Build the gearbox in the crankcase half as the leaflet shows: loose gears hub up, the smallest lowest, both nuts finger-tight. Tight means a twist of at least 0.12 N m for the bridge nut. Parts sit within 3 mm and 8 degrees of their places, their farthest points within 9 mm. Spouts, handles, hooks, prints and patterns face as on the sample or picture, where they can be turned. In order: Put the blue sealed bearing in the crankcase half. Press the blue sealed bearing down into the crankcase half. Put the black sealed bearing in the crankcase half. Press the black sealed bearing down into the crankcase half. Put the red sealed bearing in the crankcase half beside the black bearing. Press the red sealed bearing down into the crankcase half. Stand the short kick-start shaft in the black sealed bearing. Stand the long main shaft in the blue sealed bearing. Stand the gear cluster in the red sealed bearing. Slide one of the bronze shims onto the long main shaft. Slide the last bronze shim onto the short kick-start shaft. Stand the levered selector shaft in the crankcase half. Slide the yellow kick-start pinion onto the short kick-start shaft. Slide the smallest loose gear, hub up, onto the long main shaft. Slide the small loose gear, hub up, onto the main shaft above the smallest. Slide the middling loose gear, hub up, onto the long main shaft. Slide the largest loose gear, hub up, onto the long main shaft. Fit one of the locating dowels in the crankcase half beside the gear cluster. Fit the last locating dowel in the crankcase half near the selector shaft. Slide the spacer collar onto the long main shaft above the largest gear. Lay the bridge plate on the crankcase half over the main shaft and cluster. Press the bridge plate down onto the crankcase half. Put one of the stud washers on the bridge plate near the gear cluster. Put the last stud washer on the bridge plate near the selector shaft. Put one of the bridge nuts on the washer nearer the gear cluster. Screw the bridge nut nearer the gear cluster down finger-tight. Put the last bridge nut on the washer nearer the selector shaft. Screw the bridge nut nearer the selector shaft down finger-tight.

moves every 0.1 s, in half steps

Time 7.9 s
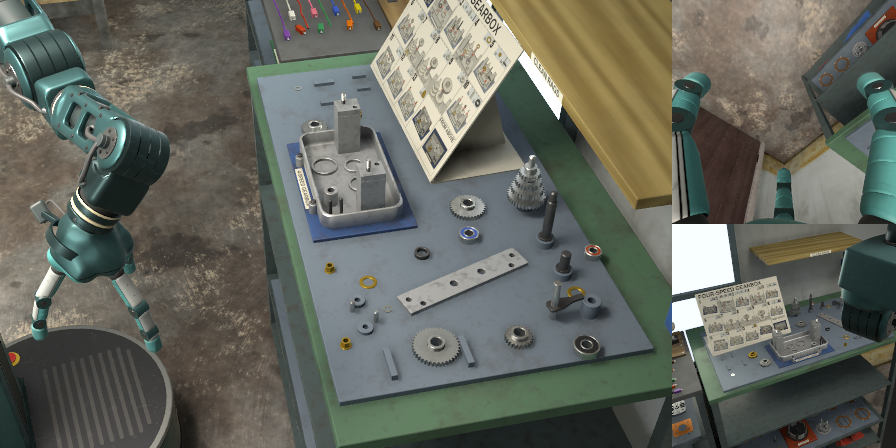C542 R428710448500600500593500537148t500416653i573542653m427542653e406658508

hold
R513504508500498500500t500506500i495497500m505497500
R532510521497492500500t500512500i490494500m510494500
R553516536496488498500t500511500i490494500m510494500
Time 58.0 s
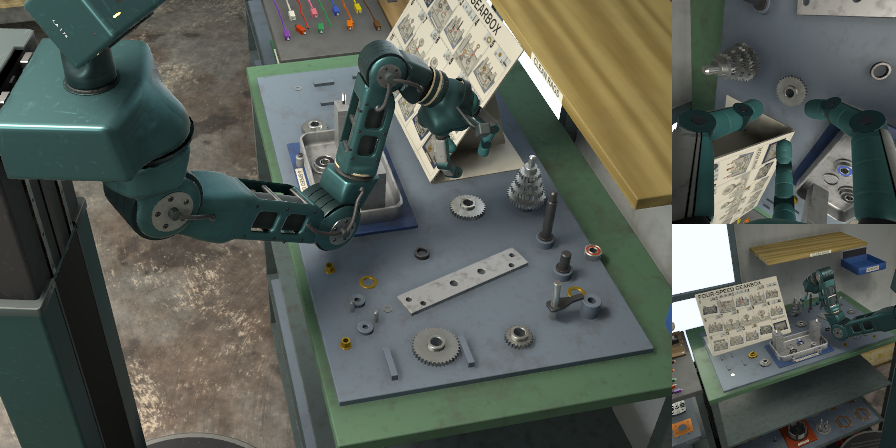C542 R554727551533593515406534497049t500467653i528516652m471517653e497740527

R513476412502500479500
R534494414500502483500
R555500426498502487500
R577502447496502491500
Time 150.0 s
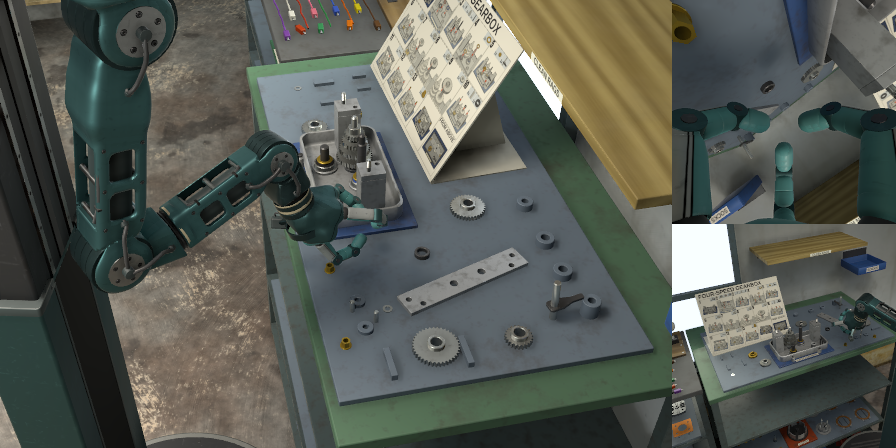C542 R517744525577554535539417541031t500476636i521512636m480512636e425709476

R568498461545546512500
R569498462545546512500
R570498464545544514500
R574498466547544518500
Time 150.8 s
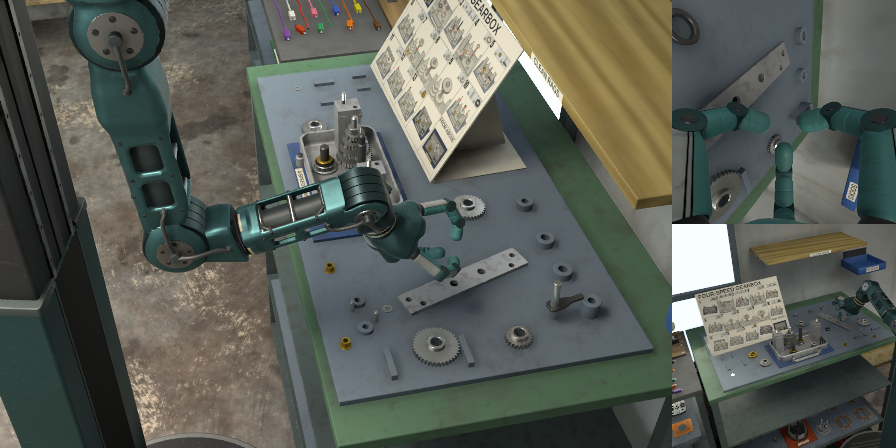C542 R549743509581557516556435449031t500476636i521512636m480512636e448711486

R581496469543542528500
R584496466539544531500
R586496465536544536500
R587494467531542539500
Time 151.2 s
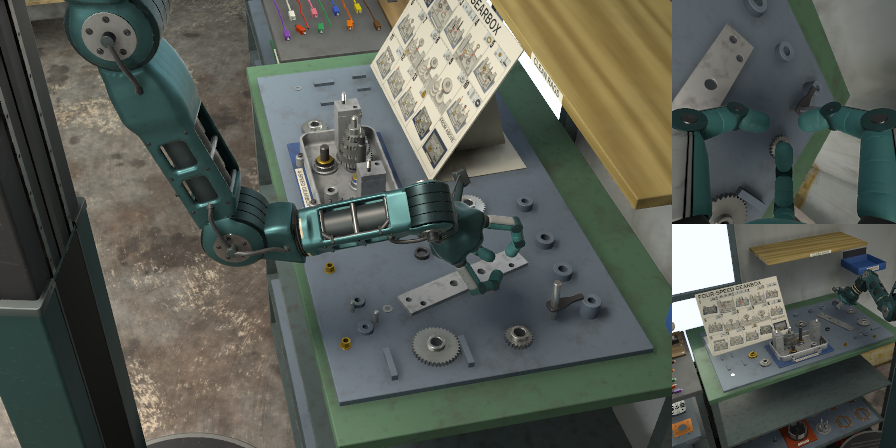C542 R567743502569571510545468416031t500476636i521512636m480512636e470706484

R584496466524538544500
R577496469518534546500
R560496477510524542500
R543496484505516538500
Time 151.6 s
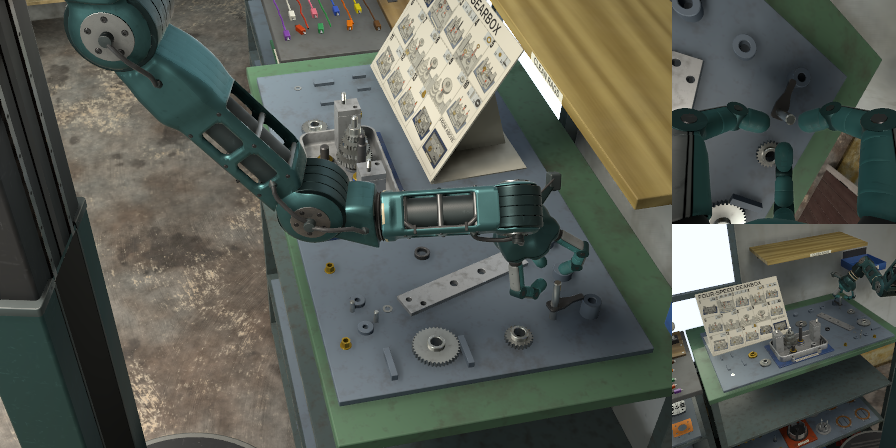C542 R583743495545589507528494404031t500476636i521512636m480512636e496690480

R526498491503510528500
hold
R497500500500500503500
R497500500
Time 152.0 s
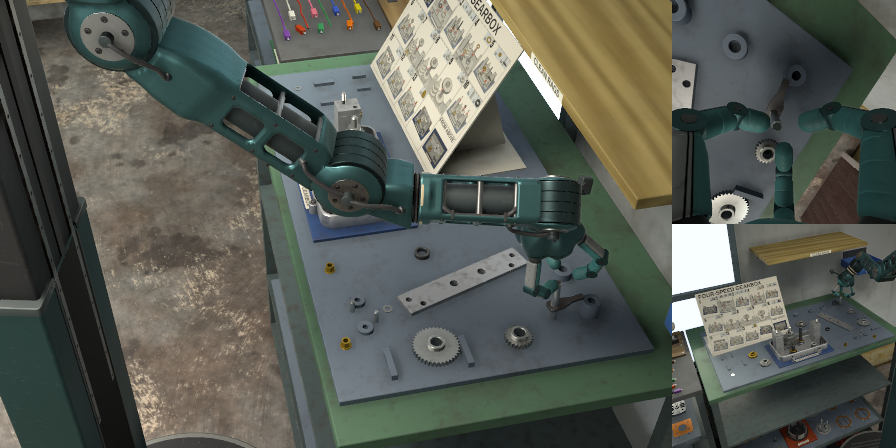C542 R586742494534594507524498403031t500476636i521512636m480512636e506680479

R500500500
hold
R500510500t500505500i496498500m504498500
R498528501
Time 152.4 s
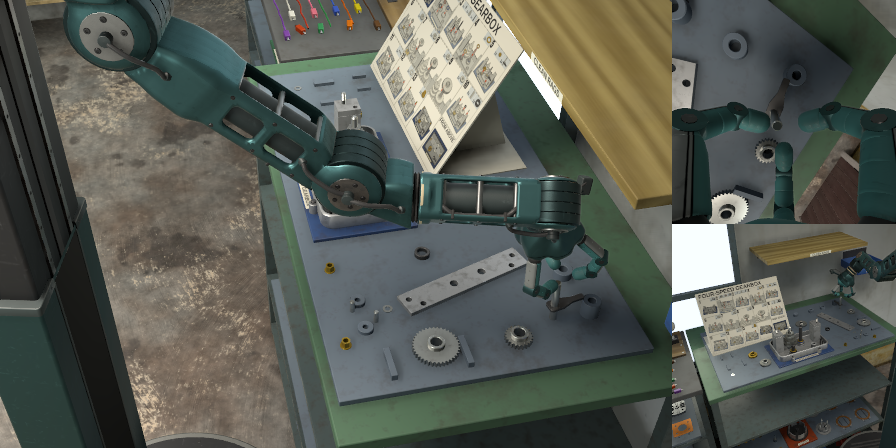C542 R586743494534594507525498403029t500477636i520512636m480511636e506679479

R500534503i496498500m504498500
R501530502t500503501i496498500m504498500
R502522499t500503501i496498500m504498500
R500514500t500503500i496498500m504498500
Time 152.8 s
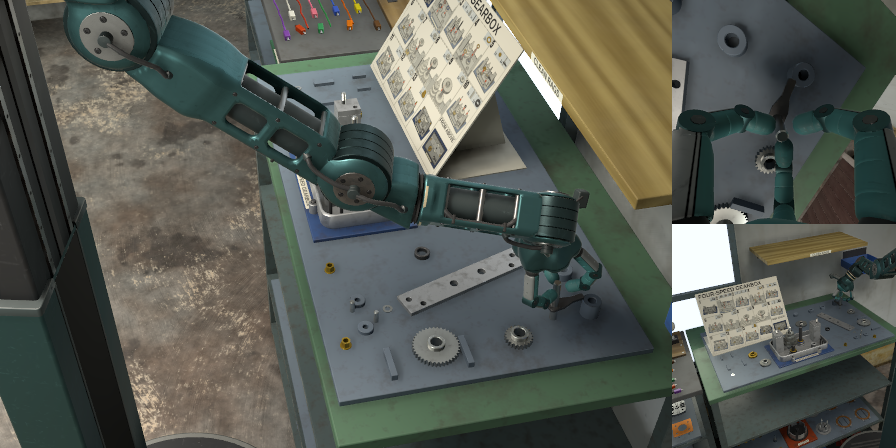C542 R586749494534594507525498403020t500482636i516509636m484509636e508677479

R500506500t500504500i496497500m504498500
R500502500t500504500i496497500m504498500
Rt500504500i496497500m504498500
Rt500499500i496497500m501500500
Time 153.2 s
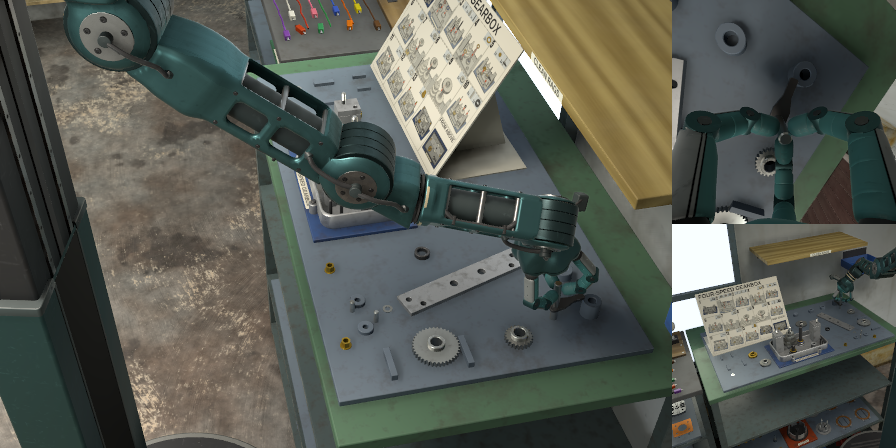C542 R586751494534594507525498403010t500486637i511507637m488507637e508676479

Rt500502498i496498497m504498497
Rt500507494i491495491m510494491
Rt500510493i489494490m512493490
Ri490494492
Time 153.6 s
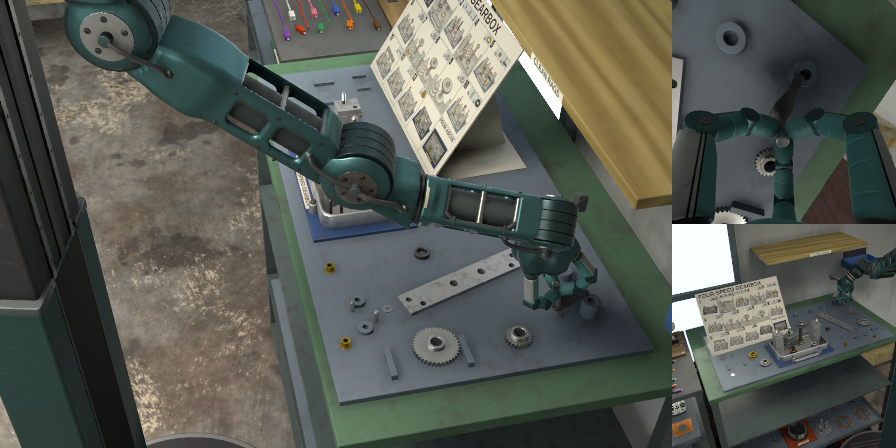C542 R586751494533594507525498403007t500487636i509505634m489506636e508676479

Rt500508495i492495494
Rm511493491
Rm511493491
R500496500
hold
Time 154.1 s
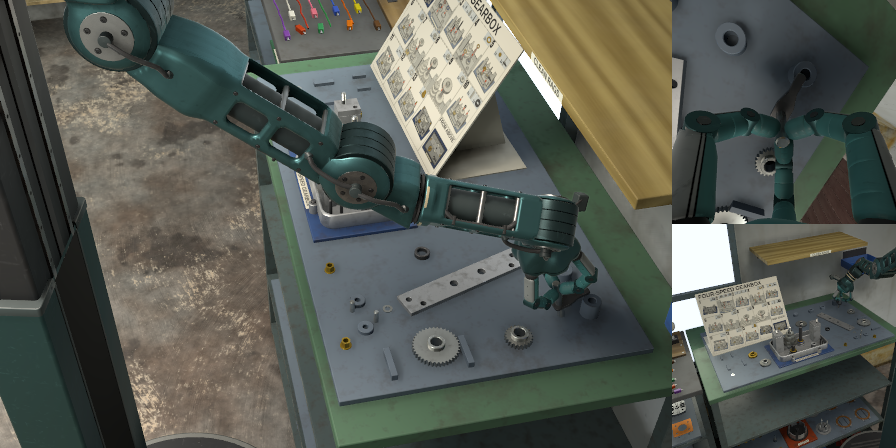C542 R586751494534594507525498403007t500487636i509505635m489506636e508677479

hold
hold
R498482501499496488500
R498464501498492477500
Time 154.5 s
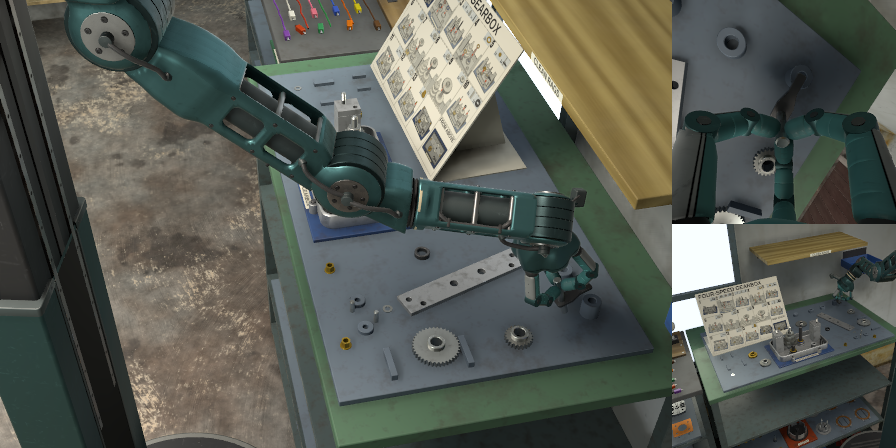C542 R586748494539592507527496404007t500487636i509505635m489506636e506680479

R493452500494484467500t500509494m512492490
R491442501486476461500i492495495m511492491
R489436505482470461500i491494494m513491489
R491434509479468464500t500511492i489494492m514490487
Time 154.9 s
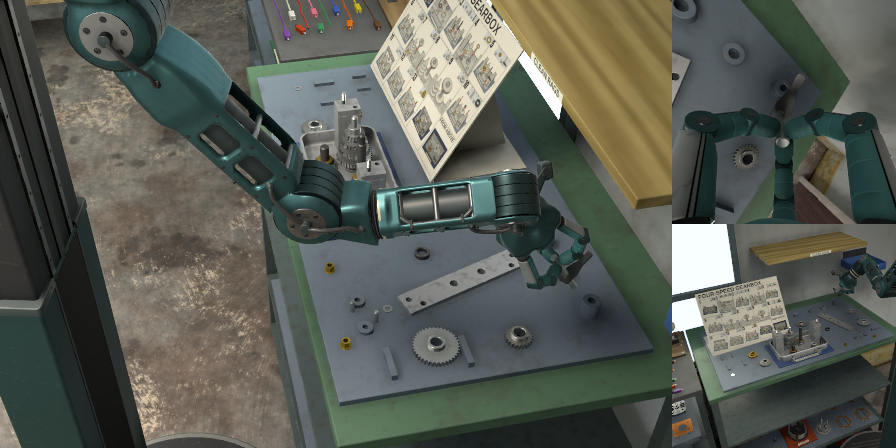C542 R585735495561579508541477412007t500487636i509505635m489506636e493693481

R491438511474466467500t500512491i488493490m515489485
R487440517470466472500m515489485
R484444519470468475500m515489485
R479448522468466476500m515489485
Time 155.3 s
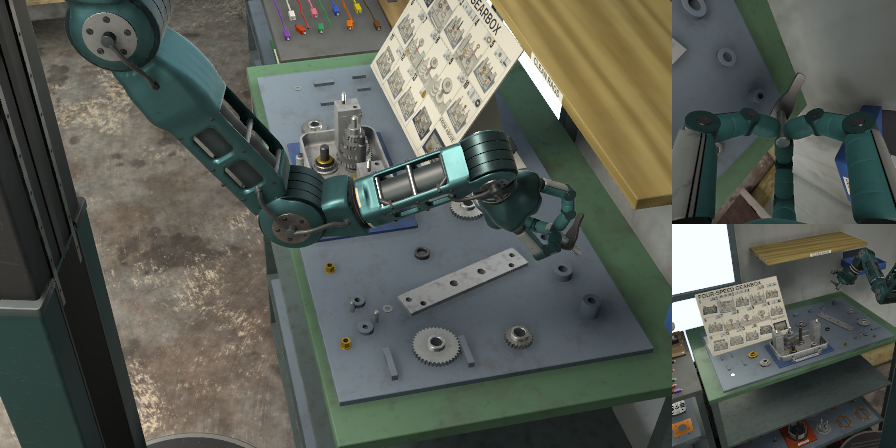C542 R583723498574567509552452429007t500487636i509505635m489506636e487697483

R474454529465466479500i488493491m515489485
R470462534463466480500m515489485
R469470535463468483500m515489485
R465478537464468484500m515489485
